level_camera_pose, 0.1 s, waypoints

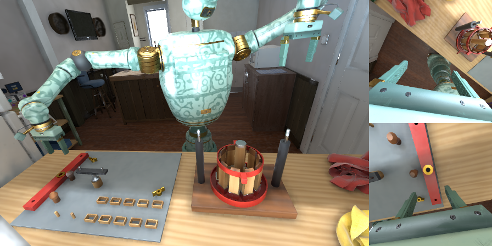R -610 408 598, 1 100 0, -99 1 16, 70. L 397 116 636, 0 100 0, -96 0 -28, 110. Base. Camera 543, -4 47 88, 100 9 0
R348602399501600500401501516070 L599529409500600500404500472110 B500500500

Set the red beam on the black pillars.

R348608399501600501401501517070 L600529409500600500404500472110
